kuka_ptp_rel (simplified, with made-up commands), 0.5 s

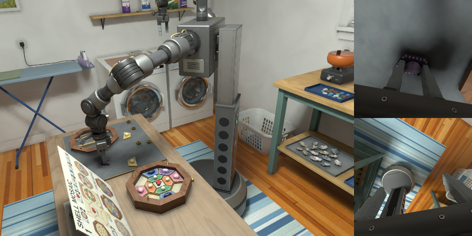R joints 146 43 -126 110 -83 37 146, 453 -358 456, 0 0 -100, 0 -100 0, 110. L joints 78 78 -118 82 -51 3 -43, 349 652 31, 0 0 -100, 67 -74 0, 32. Torso joints 787. Base. Camera -385 1464 763, 35 -82 -46, -93 -37 -5

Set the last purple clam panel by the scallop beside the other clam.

R: PTP_REL {A1 0.09, A2 0.07, A3 0.04, A4 0.15, A5 -0.02, A6 0.01, A7 0.09}
L: PTP_REL {A1 7.89, A2 6.93, A3 4.49, A4 7.01, A5 -12.02, A6 -2.73, A7 -4.40}
L: GRIP(0.0)
